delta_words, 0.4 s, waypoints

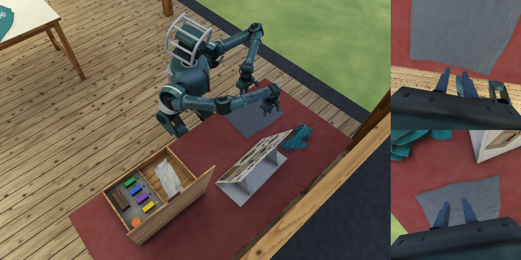R 394 1362 1052, 1 100 1, -81 1 -58, 29. L 267 1361 1220, 2 100 0, -81 1 -59, 29. Base. Camera 1485, -3 82 57, 100 3 0

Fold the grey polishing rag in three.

R right 0 L right 0 B519552500
